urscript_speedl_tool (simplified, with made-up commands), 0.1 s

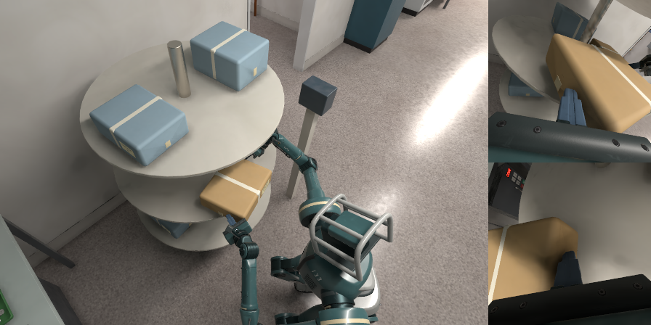R -4 1141 873, -67 73 -18, 17 38 91, 0. L -64 1142 548, -41 35 84, 83 -23 50, 0. Camera 1266, 0 80 60, 100 0 0

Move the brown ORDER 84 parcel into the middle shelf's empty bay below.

right: speedl(in_tool([0.062, 0.222, -0.010, -0.07, 0.04, 0.03]), a=5)
right: rq_move(255)
left: speedl(in_tool([0.002, 0.076, 0.220, -0.05, -0.02, 0.01]), a=5)
left: rq_move(253)
